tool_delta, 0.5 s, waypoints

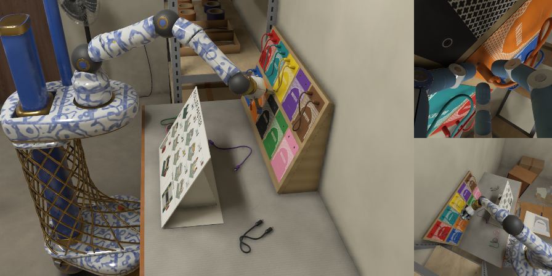R 216 787 1455, 44 50 75, -87 4 49, 21, tips 0 -17 144, 16 10 147, -17 9 147. Base. Camera 963, 0 57 82, 100 1 0

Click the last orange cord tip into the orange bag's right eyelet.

R500506504564503499508t500487505i500500500m500500500 B500500500
